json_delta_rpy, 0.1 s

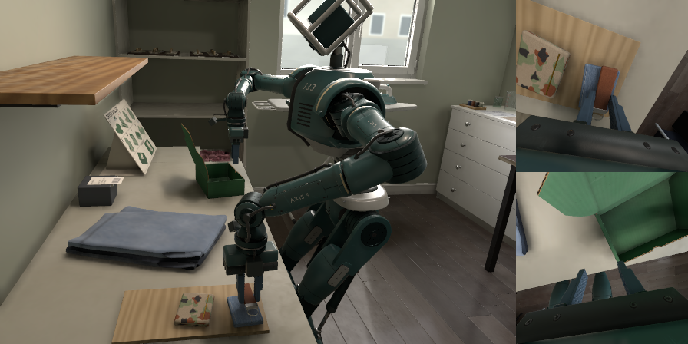R 312 -197 165, 0 0 -100, 0 -100 0, 55. L 328 462 52, 0 0 -100, -99 -11 0, 25. Base. Camera 425 1192 600, -13 -93 -33, -99 13 4

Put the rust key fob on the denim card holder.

{"left": {"position": {"x": 0.1, "y": -0.7, "z": -1.5}, "grip": 0.59}}
